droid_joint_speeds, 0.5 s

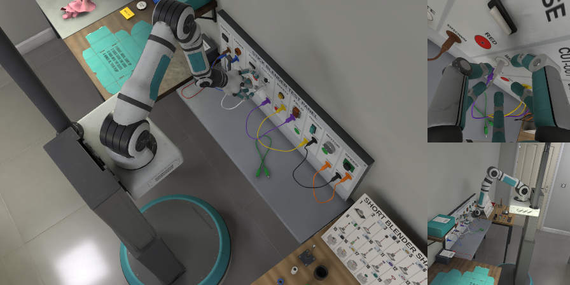R joints -20 59 113 51 -44 73, 628 65 235, 69 -33 -65, -33 -94 12, 44, tips 0 -30 147, 42 -14 149, 17 24 146, -18 24 147, -29 -10 147. Torso joints 956. Base. Camera -69 -649 1692, 25 38 -89, 75 -66 -7

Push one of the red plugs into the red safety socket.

[0.07, -0.19, 0.34, -0.60, -0.03, 0.82, 0.72, 0.000, 0.000, 0.000, -0.024, 0.007, -0.004, 0.000, 0.000, 0.000, 0.000, 0.000, 0.000, 0.000, 0.000, 0.000, 0.000, 0.000, 0.000, 0.000]
